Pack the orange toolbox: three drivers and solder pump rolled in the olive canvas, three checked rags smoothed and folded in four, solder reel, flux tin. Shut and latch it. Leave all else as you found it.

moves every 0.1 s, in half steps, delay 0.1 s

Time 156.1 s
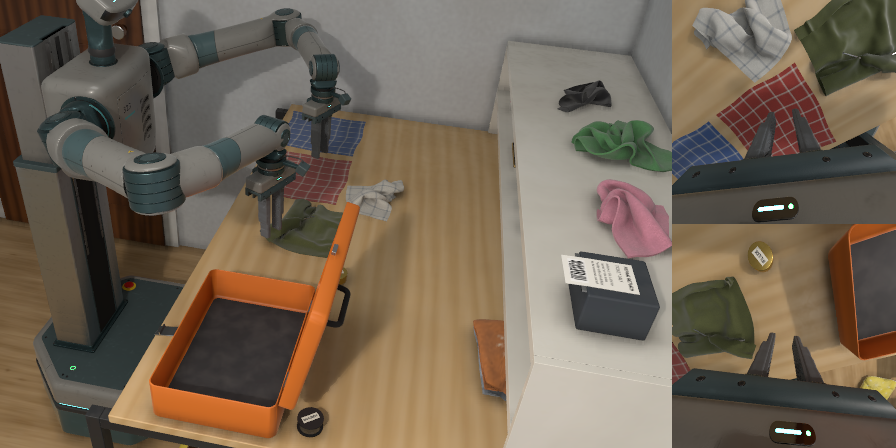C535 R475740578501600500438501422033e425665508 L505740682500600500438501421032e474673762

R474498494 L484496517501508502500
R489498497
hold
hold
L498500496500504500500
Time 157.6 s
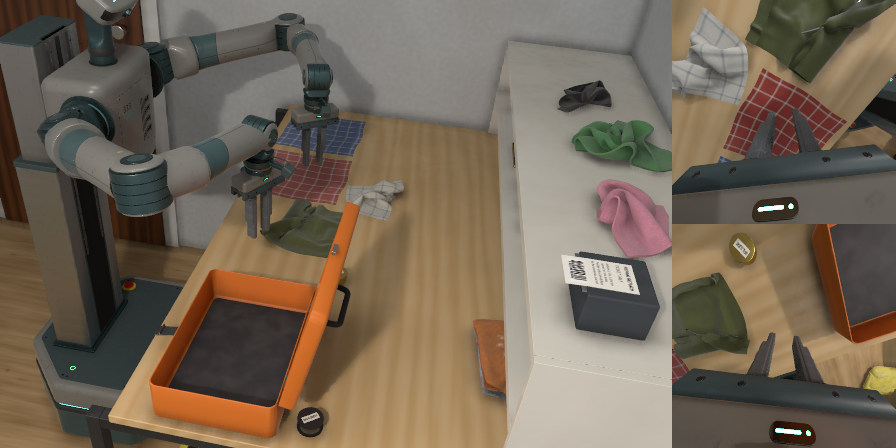C535 R471740577500600500434500425033e423665507 L502746670499600501407500463032e480676752

L495520453497544499500
L496520454498542501500
L494520455500540500500
L494524455500538500500
L492526456499536498500e515514460
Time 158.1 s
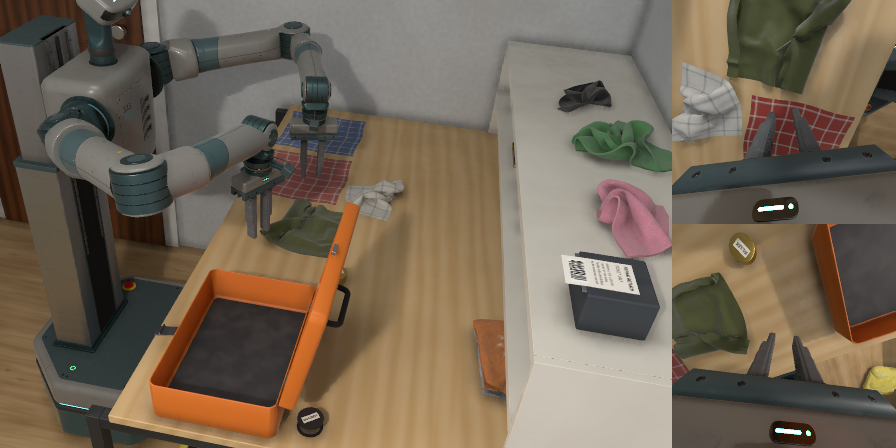C535 R471740577500600500434500425033e423665507 L501751661499600501400499491032e484680743

L494532460499532498500e514516458
L494536463499528498500
L493538465498524501500
L493534470498520501500
L494526476500514500500
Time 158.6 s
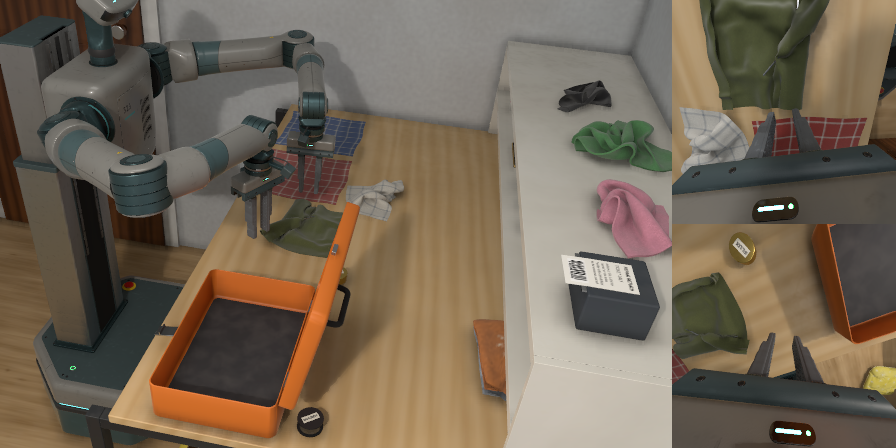C535 R471740577500600500434500425033e423665507 L500758652499600500401499514032e486684735

L496518484499510498500
hold
hold
hold
hold
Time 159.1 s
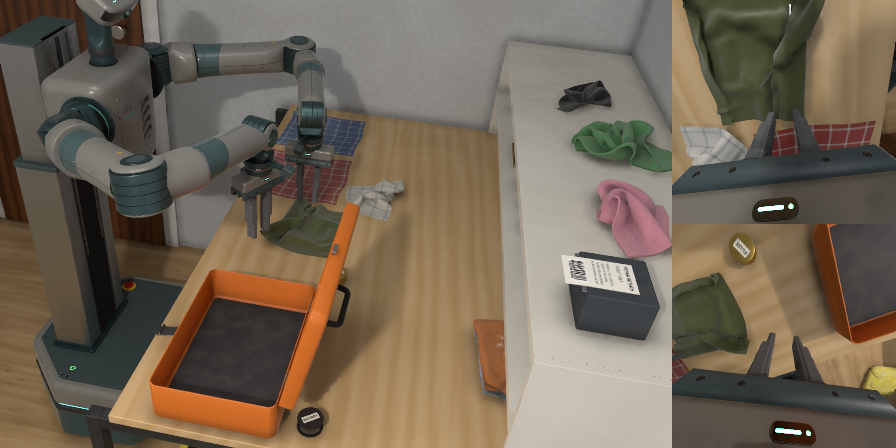C535 R471740577500600500434500425033e423665507 L500762649500600500402500520032e487685733

L498502501
L498506501
L498510501
L500512500
L500512500
L498514501
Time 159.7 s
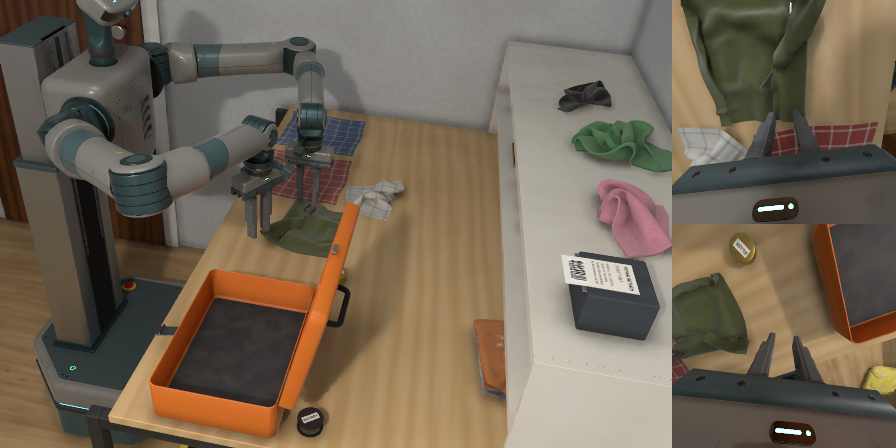C535 R471740577500600500434500425033e423665507 L500764649500600500402500520032e487687733

L498514501
L498514501
L498512501
L498512501
L498512501
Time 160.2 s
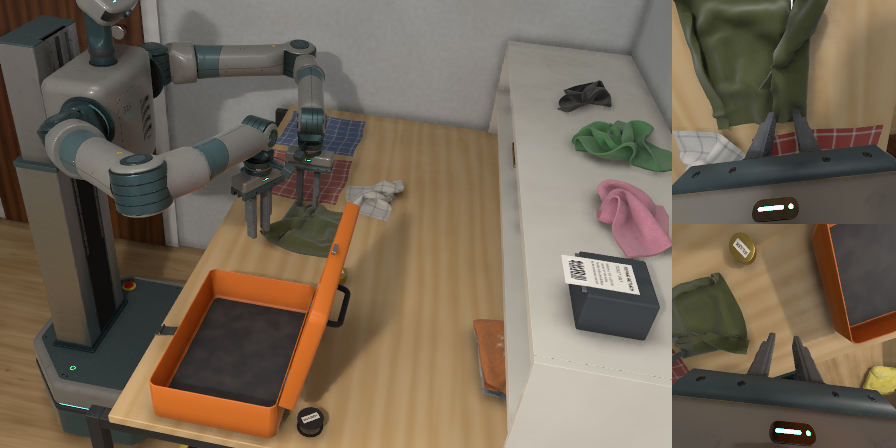C535 R471740577500600500434500425033e423665507 L500767649500600500402500520032e487689733

L498510501
hold
hold
hold
hold
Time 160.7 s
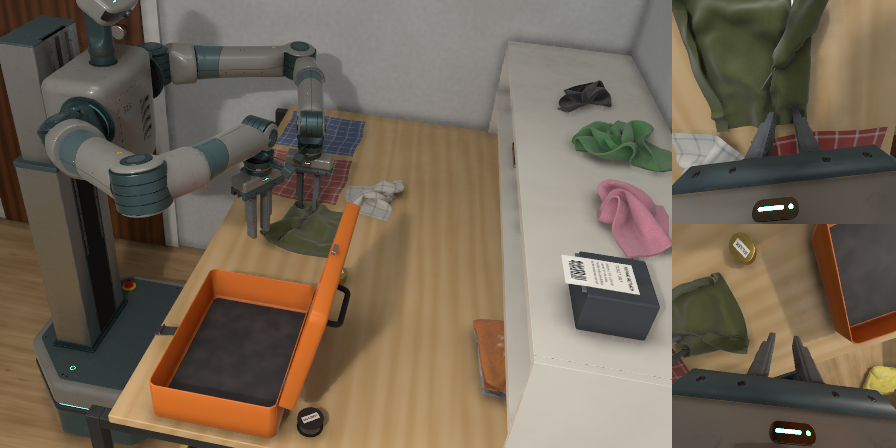C535 R471740577500600500434500425033e423665507 L500769649500600500402500520032e487689732

hold
hold
hold
L499498503500498500490
L499498503500498500490
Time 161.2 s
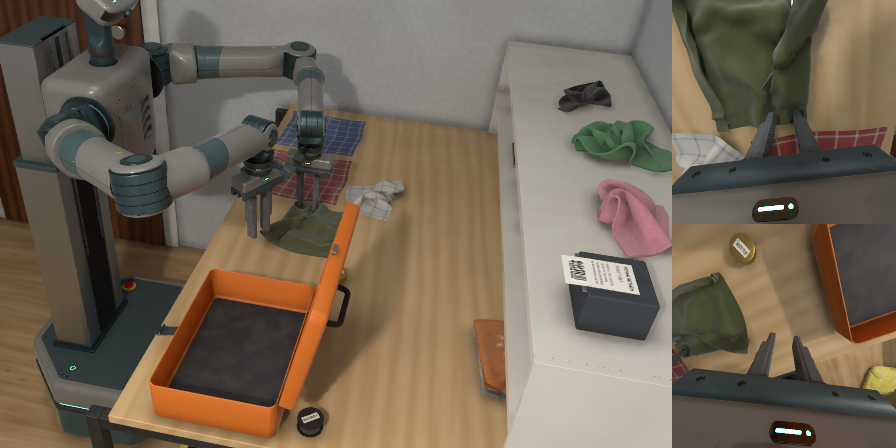C535 R471740577500600501434500425033e423665507 L500769649500600500402500520029e487690733

L498498501500500500490
L498498501500500500490
L498498501500500500494
L498498501500500500494
L498498501500500500494
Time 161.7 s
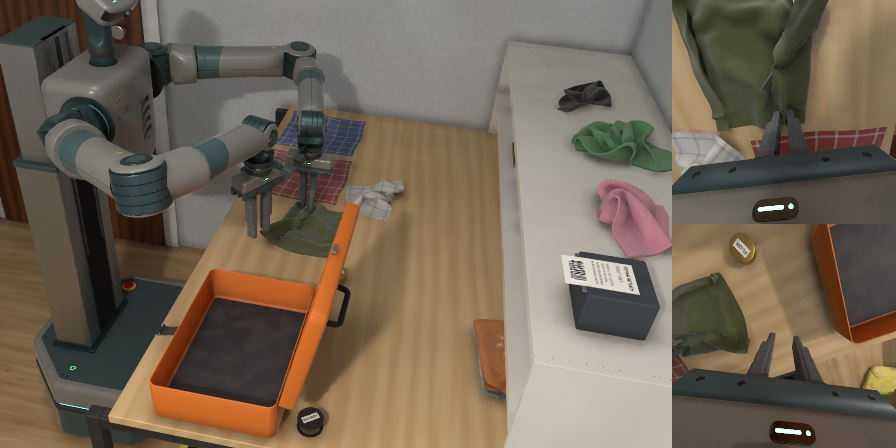C535 R471740577500600500434500425033e423665507 L500768649500600500402500519004e487689733

L498500501
hold
hold
hold
hold
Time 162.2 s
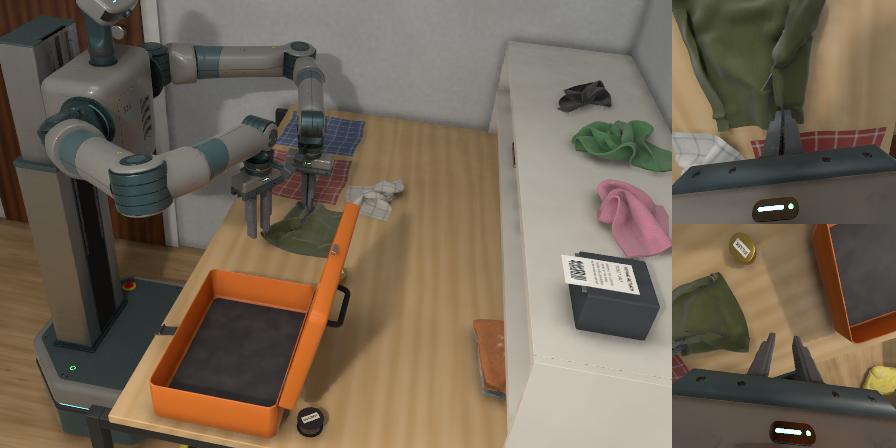C535 R471740577500600501434500425033e423665507 L500768649499600500402499519004e487690732

hold
hold
hold
hold
hold
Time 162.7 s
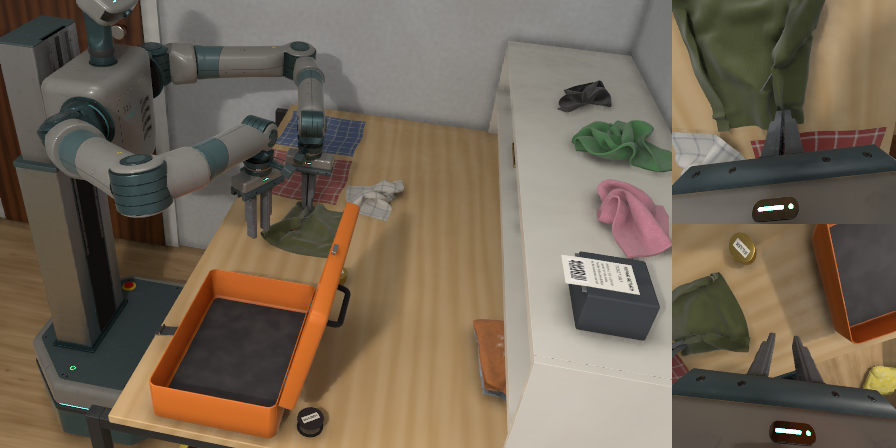C535 R471740577500600501434500425033e423665507 L500769649499600500402499519004e487690732

hold
hold
hold
hold
hold
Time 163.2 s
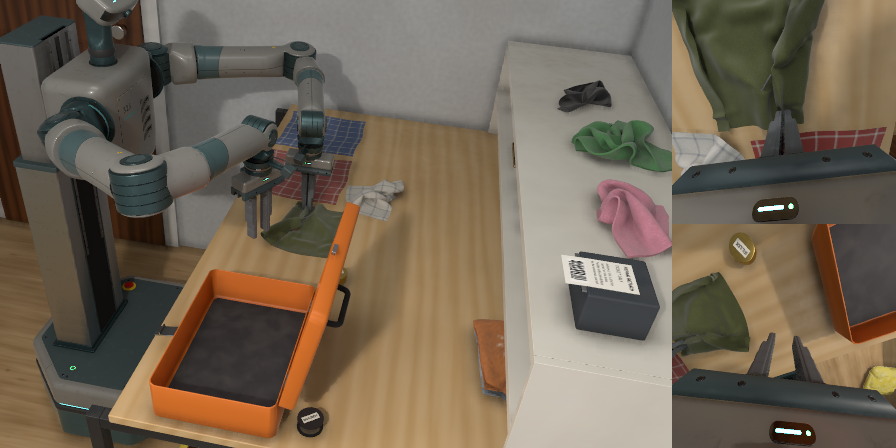C535 R471740577500600501434500425033e423665507 L500769649499600500402499519004e487690732

hold
hold
hold
hold
hold
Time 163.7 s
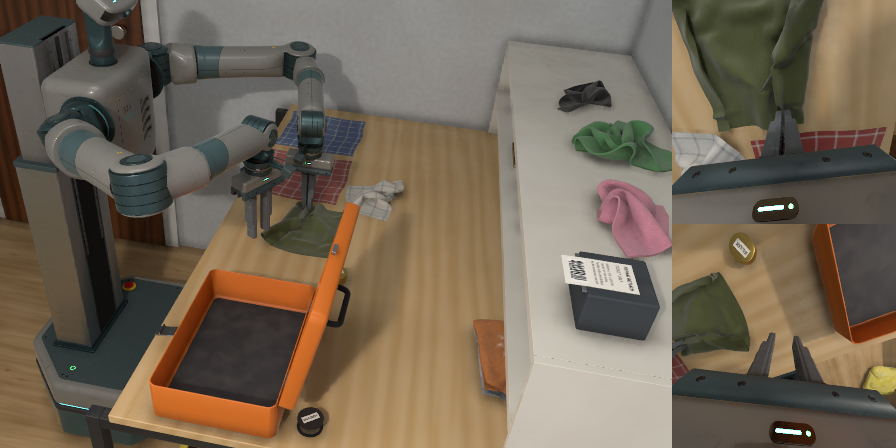C535 R471740577500600501434500425033e423665507 L500769649499600500402499519004e487690732

hold
hold
hold
hold
hold
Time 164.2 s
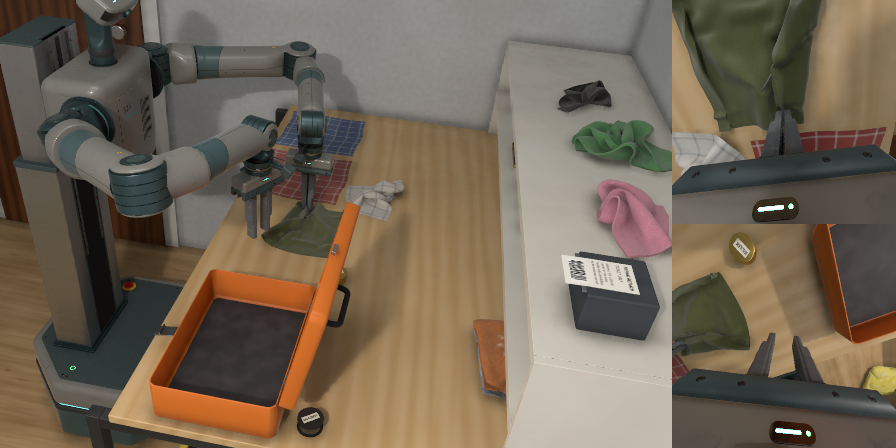C535 R471740577500600501434500425033e423665507 L500769649499600500402499519004e487690732

hold
hold
hold
hold
hold
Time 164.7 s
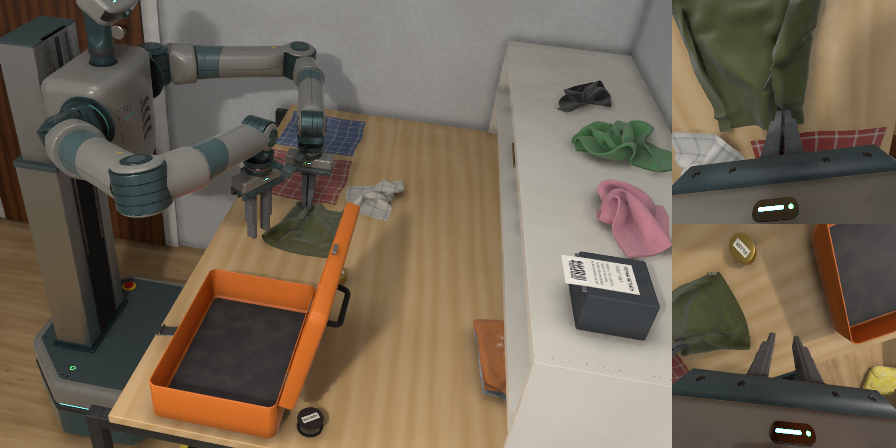C535 R471740577500600501434500425033e423665507 L500769649499600500402499519004e487690732

hold
hold
hold
hold
hold
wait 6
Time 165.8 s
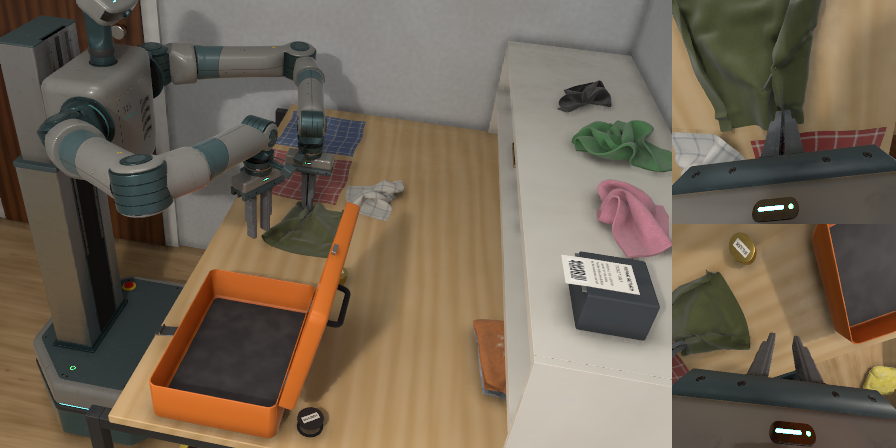C535 R471740577500600501434500425033e423665507 L500769649499600500402499519004e487690732

hold
hold
hold
hold
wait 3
L498496501
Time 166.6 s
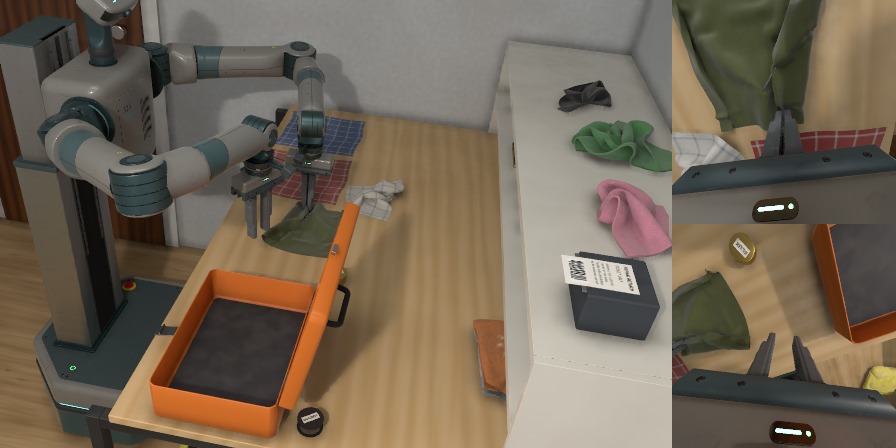C535 R471740577500600501434500425033e423665507 L500769649499600500402499519004e487690732

L498494501
L497488499
L496482500
L496476500
L496472500
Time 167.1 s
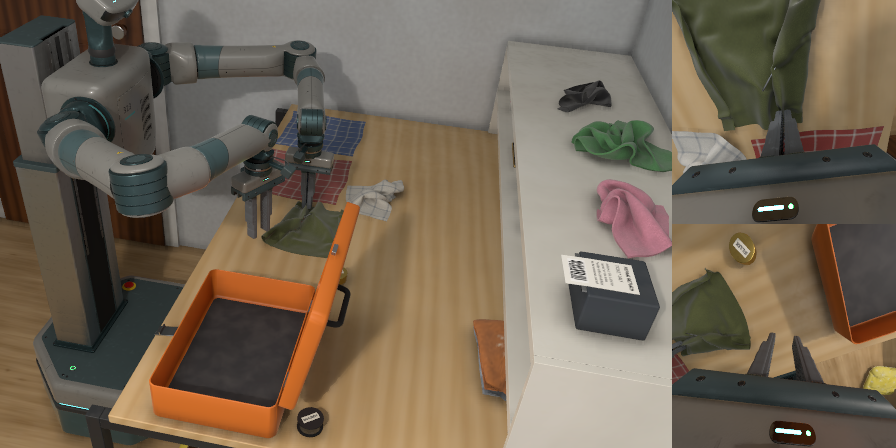C535 R471740577500600501434500425033e423665507 L499766649499600500402499519003e487688733

L496470500499500498500e500480500
L493470499
L491472500
L488474499
L487472500
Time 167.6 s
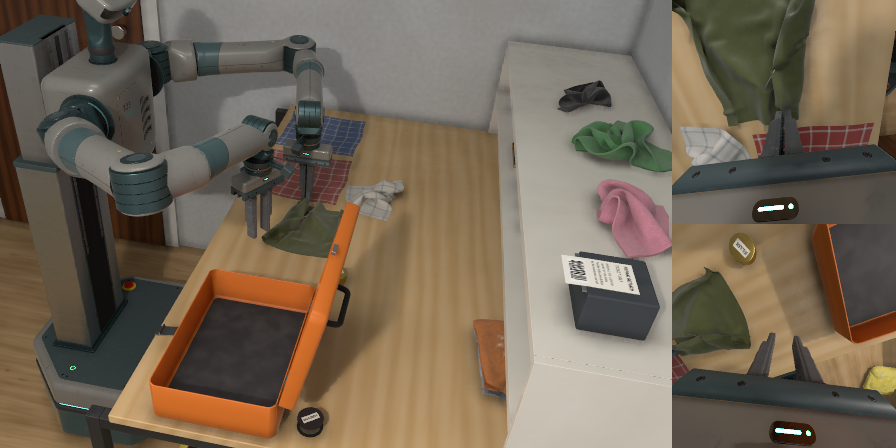C535 R471740577500600500434500425033e423664507 L498760649500600500402500519003e487684733

L484470500
L482470501
L480472501
L480472501
L480472501
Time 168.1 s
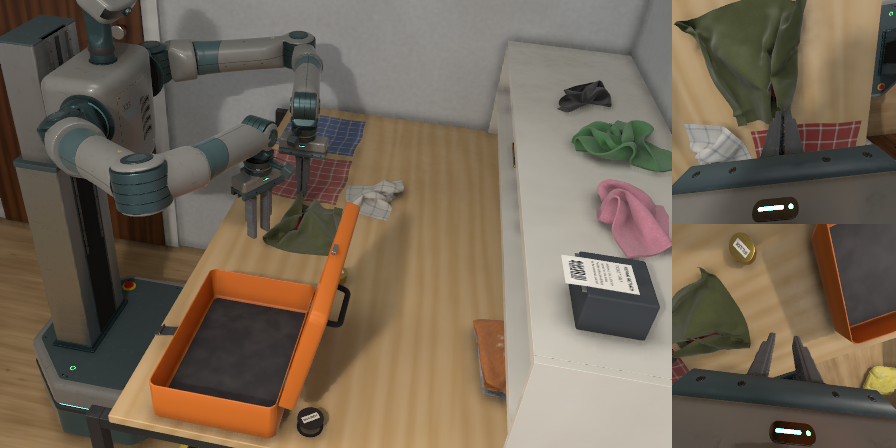C535 R471740577500600501434500425033e423664507 L494754649500600500402500519003e487681733

L479472502
L476476502
L472480504
L471484504
L470488507
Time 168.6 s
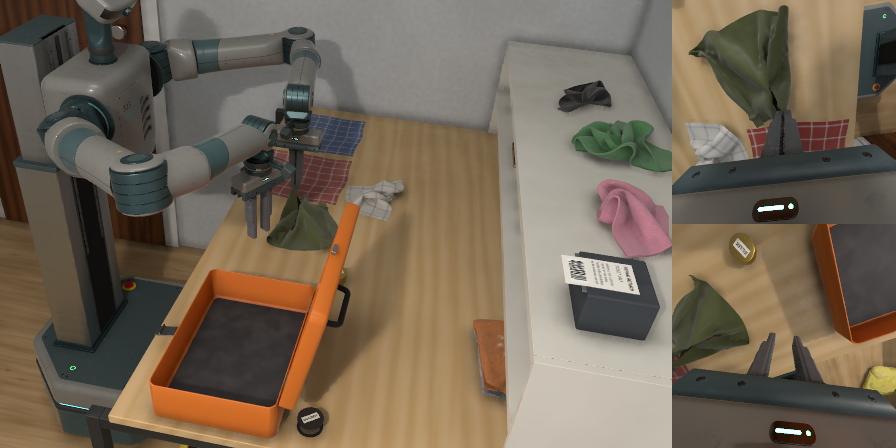C535 R471740577500600501434500425033e423664507 L490750649500600500402500519003e486678734

L470490507
L470490507
L472490506e497488499
L478492505
L486494503
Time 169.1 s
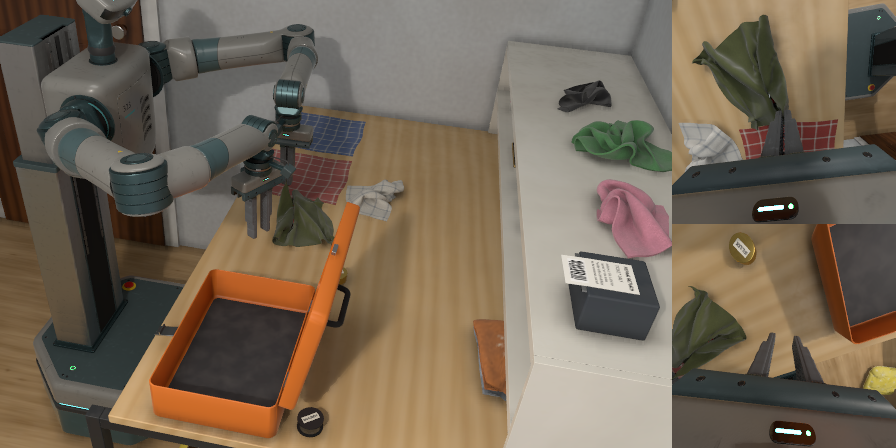C535 R471740577500600501434500425033e423665507 L484748650501600500402501519003e486676735

L492496502
hold
L496498502
hold
hold
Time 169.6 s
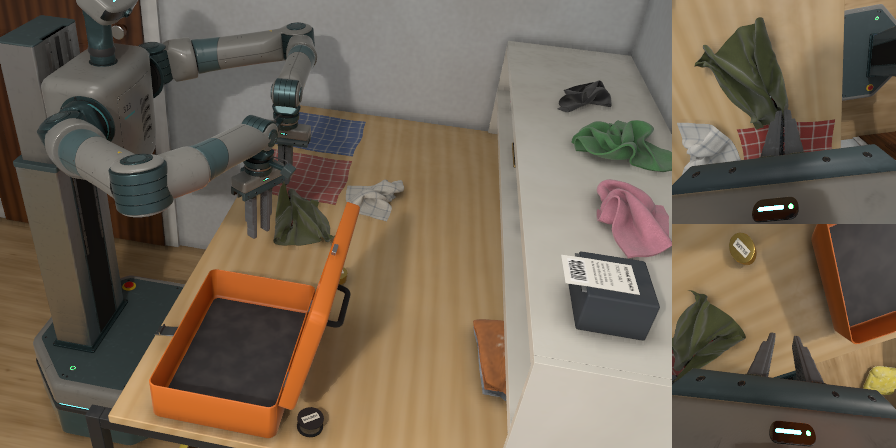C535 R471740577500600501434500425033e423665507 L483748650500600500402500519003e486676735

hold
hold
hold
hold
hold
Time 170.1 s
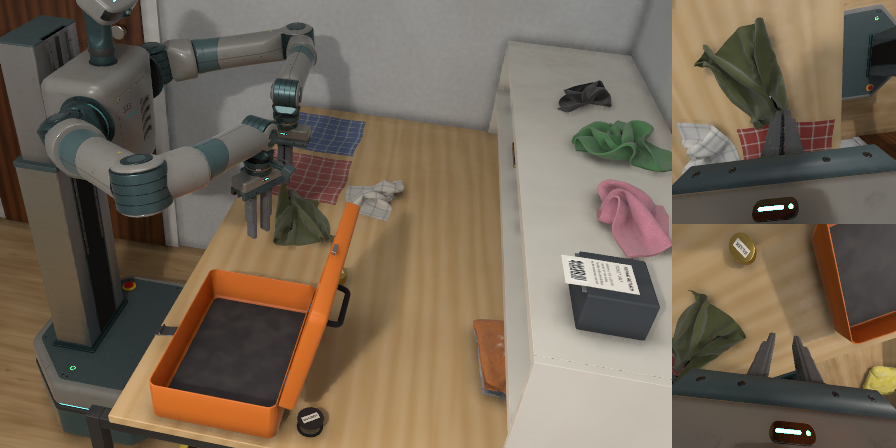C535 R471740577500600500434500425033e423665507 L483748650500600500402500519003e486676735

hold
hold
hold
hold
hold
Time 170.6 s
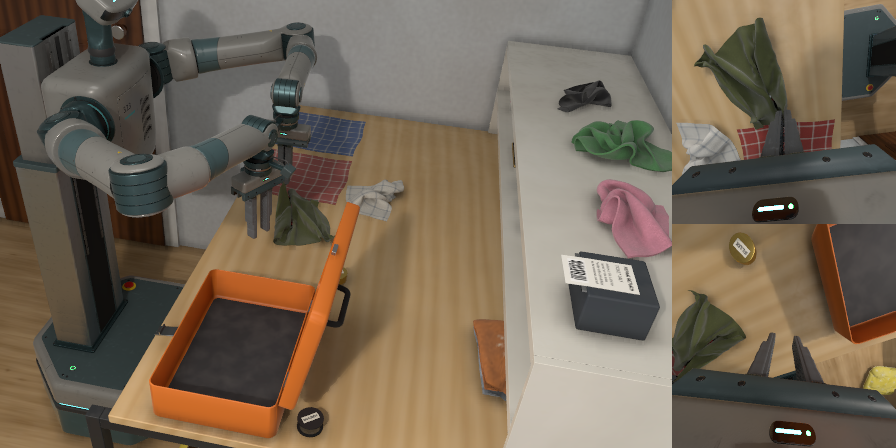C535 R471740577500600500434500425033e423665507 L483748650500600500402500519003e486676735

hold
hold
hold
hold
hold
hold
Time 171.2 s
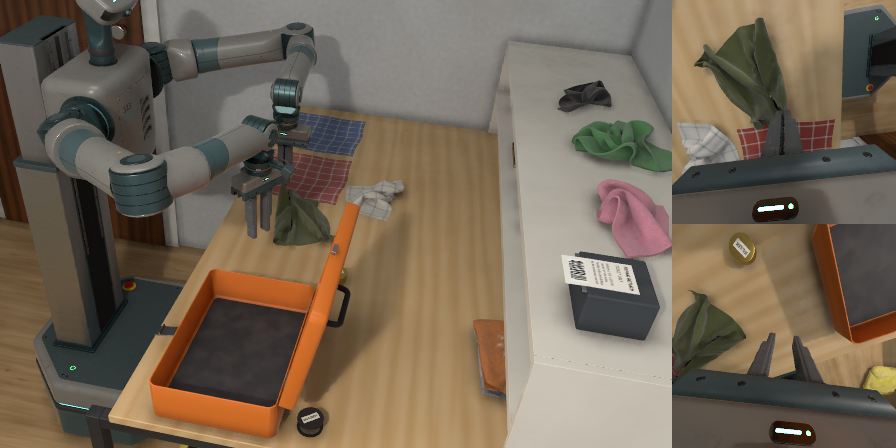C535 R471740577500600501434500425033e423665507 L483748650500600500402500519003e486676735

hold
hold
hold
hold
hold
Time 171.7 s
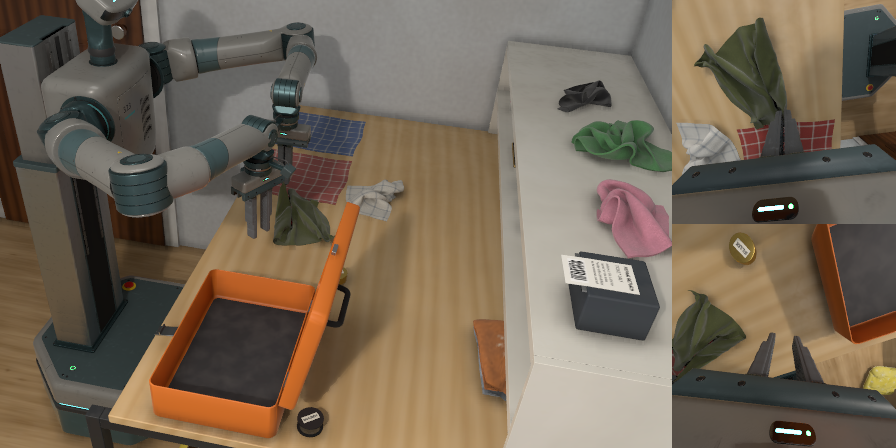C535 R471740577500600501434500425033e423665507 L483748650500600500402500519003e486676735

hold
hold
hold
hold
hold
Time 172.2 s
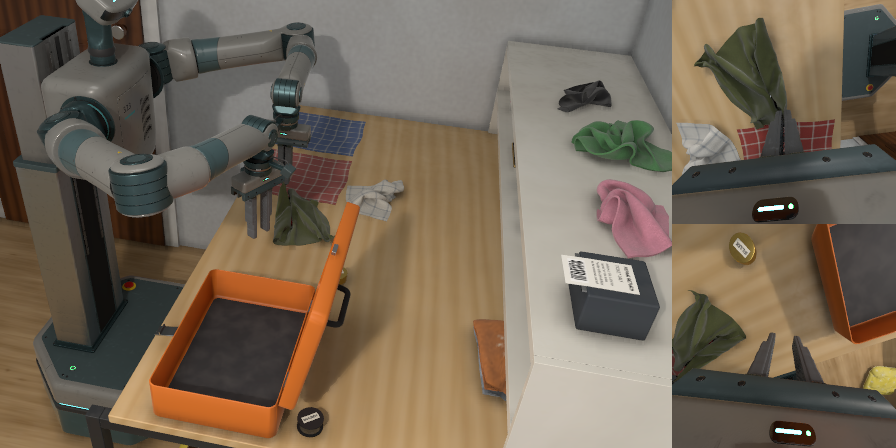C535 R471740577500600500434500425033e423665507 L483748650500600500402500519003e486676735

hold
hold
hold
hold
hold
